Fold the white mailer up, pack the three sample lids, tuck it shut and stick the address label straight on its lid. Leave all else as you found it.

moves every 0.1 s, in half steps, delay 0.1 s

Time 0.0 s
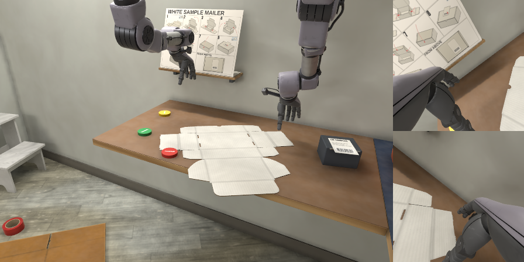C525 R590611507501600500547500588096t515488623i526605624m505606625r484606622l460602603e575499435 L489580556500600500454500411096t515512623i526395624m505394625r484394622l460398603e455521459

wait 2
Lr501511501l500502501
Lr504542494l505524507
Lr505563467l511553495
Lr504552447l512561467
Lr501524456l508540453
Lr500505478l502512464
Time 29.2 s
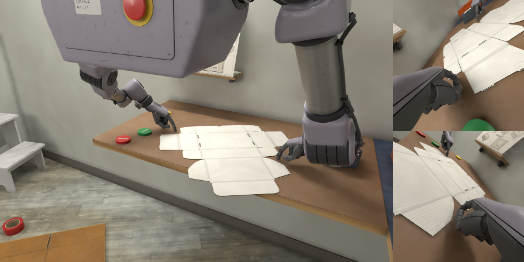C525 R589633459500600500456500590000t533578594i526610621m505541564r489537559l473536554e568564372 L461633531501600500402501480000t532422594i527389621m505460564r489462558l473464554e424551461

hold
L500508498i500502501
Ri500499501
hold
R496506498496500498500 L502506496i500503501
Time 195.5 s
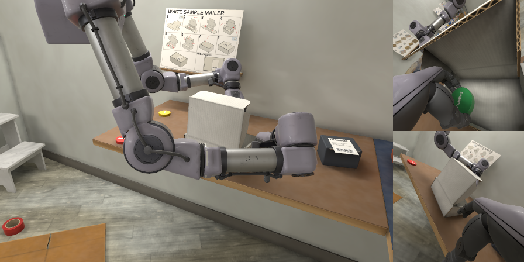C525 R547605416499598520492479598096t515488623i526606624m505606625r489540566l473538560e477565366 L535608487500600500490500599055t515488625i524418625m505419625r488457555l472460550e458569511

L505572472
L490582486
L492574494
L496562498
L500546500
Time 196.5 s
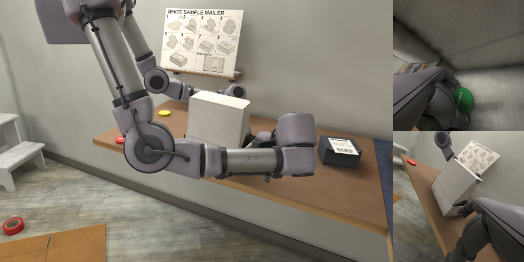C525 R547605416498598521492479598096t515488623i526606624m505606625r489540566l473538560e478565366 L538631479500600500489500599055t515488625i524418625m505419625r488457555l472460550e462568506

hold
Lt501490499i500505500m500506499
Lt500501500i500501500m500501500
Li500499500m500499500
hold
Lt500499500i500498500m500498500
Lt500501500
Lt500504500i500495500m500494500r500500501
Lt500507500i501493500m500491500r500502505l500501504
Lt500505500m500490500r500503506l501503505
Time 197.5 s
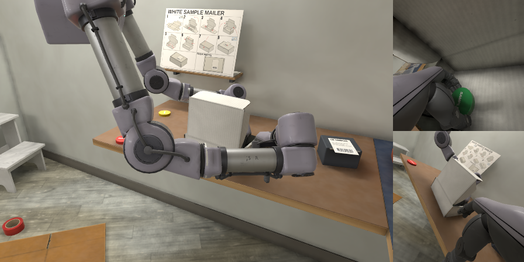C525 R547605416498598521492479598096t515488623i526606624m505606625r489540566l473538560e478565366 L538631480500600500489500599061t515492625i524415625m505416625r488457556l472460550e462568506

Lm500492500r500503507l501502506
Lr500501506l500501505
Lm500498500l500500504
L500482498m500500499
L498450498m500501500
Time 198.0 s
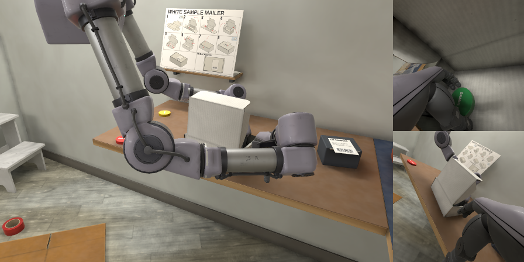C525 R547605416498598521492479598096t515488623i526606624m505606625r489540566l473538560e478565366 L538631480500600500489500599075t515497624i524409625m505405625r489460565l473462558e462568506

L502418504m500503500r500500501
L508402512m500503501
L509408536m500503500
L498436568500504500500
L484468594500508502500m500501500
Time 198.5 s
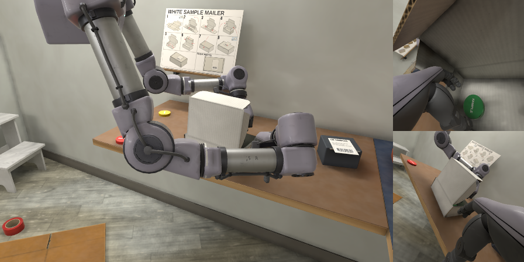C525 R547605416498598521492479598096t515488623i526606624m505606625r489540566l473538560e478565366 L539612482501600500489500599073t515497624i524409625m505408625r489460566l473463559e461568507

L479488609500510502500
L477498611500510502500
L473502609500510500500
L452502593500508500500
L423502558500506500500
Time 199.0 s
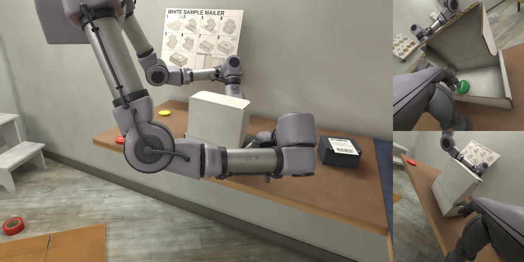C525 R547605416499598521492479598096t515488623i526606624m505606625r489540566l473538560e478565366 L534607505500600500496500600073t515497624i524409625m505409625r489460566l473463559e459565527

L399506523500506502500
L390506499
L390506489500504500500
L388504487
L388504487500502502500
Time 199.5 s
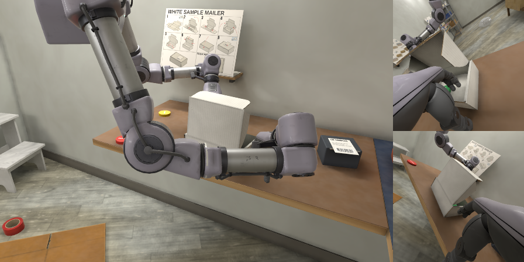C525 R547605416498598521492479597096t515488623i526606624m505606625r489540566l473538560e478565366 L510608515501600500502500600073t515497624i524409625m505409625r489460566l473463559e436566537

L388504487498504502500
L390504487
L386506487500504500500
L386506487
L390504487498504502500
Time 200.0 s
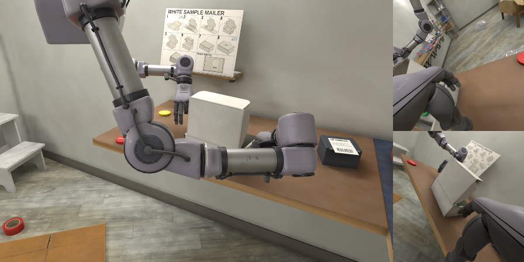C525 R547605416498598521492479597096t515488623i526606624m505606625r489540566l473538560e478565366 L480609512501600501505499600073t515497624i524409625m505409625r489460566l473463559e408559545

L390504487
L390504489498504500500
L384504487
L384504487500504500500
L386506487
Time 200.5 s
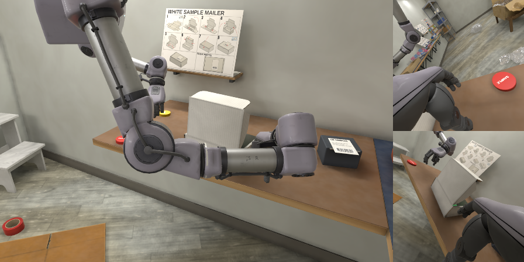C525 R547605416498598521492479597096t515488623i526606624m505606625r489540566l473538560e478565366 L455610509500600500507500600073t515497624i524409625m505409625r489460566l473463559e386539555

L388506487
L402524488498502500500
L428556494
L458562493500502500500
L484534494
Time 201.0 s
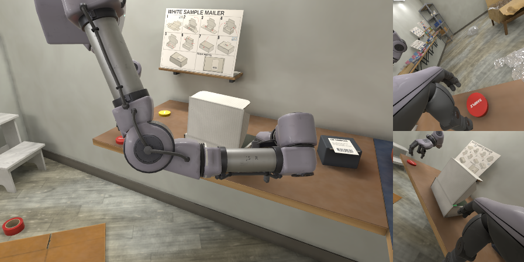C525 R547605416498598521492479597096t515488623i526606624m505606625r489540566l473538560e478565366 L428614506501600500509500600073t515497624i524409625m505409625r489460566l473463559e373524555

hold
hold
L500500500
L500514498t500503500i500497500m500497500
L500538500
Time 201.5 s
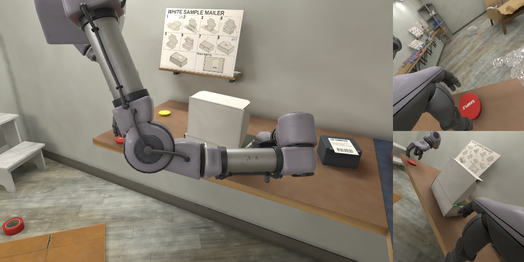C525 R547605416498598521492479598096t515488623i526606624m505606625r489540566l473538560e478565366 L424621506500600500510500600073t515497624i524409625m505409625r489460566l473463559e370526551

L500552500
L500552500
L500536500
L500516500
hold
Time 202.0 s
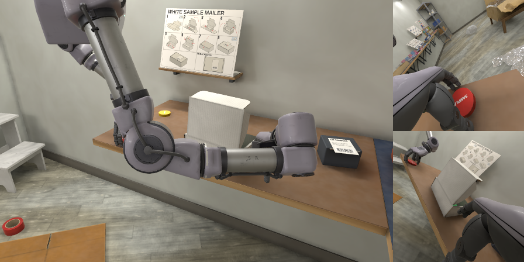C525 R547605416499598521492479598096t515488623i526606624m505606625r489540566l473538560e478565366 L424631506500600500510500600078t515500624i525407625m505406625r489460566l473463559e369535541

hold
Lt500497500i500503500m500504500
Lt500495500i500505500m500505500
Lm500505500
Lt500496500i500505500m500505500
Lt500496500i500505500m500505500
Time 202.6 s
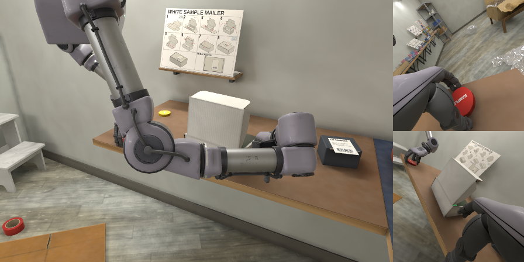C525 R547605416498598521492479598096t515488623i526606624m505606625r489540566l473538560e478565366 L424631506500600500510500600070t515496624i524411625m505410625r489460566l473463559e369535541

Lt500496500i500505500m500505500
Lt500496500i500505500m500505500
Lt500496500i500505500m500505500
Lt500496500i500505500m500505500
Lt500501500i500499500m500505500
